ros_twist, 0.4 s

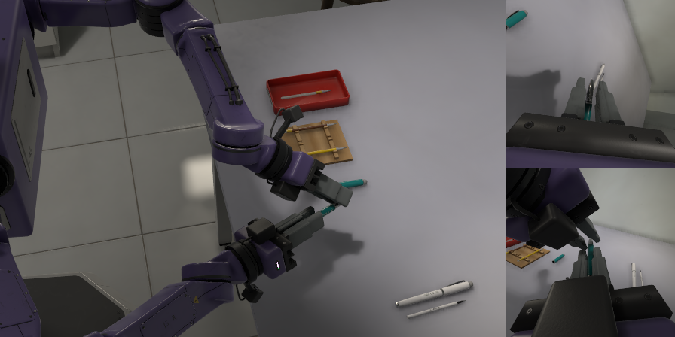R 583 -180 896, 85 53 0, 51 -81 31, 10. L 632 -140 904, 79 -11 -61, 41 -65 64, 20. Camera 423 -1019 1983, 5 66 -75, 100 -8 -1

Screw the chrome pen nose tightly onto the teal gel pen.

right_twist: {linear: {x: 0.000, y: 0.000, z: -0.001}, angular: {x: -1.72, y: -1.10, z: 0.01}}
right_gripper: {position: 0.000}
left_twist: {linear: {x: 0.000, y: 0.000, z: 0.000}, angular: {x: 0.00, y: 0.00, z: 0.00}}
left_gripper: {position: 0.020}
